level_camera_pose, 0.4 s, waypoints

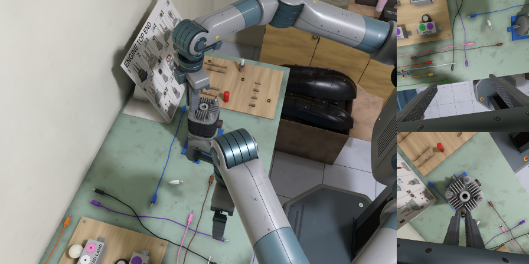R -16 864 714, 1 100 0, 47 0 -88, 12. L 67 824 358, 0 100 0, 28 0 96, 128. Base. Camera 1924, 0 82 58, 100 0 0
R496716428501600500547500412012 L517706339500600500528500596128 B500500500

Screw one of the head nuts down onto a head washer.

R496716429500600500546500411000
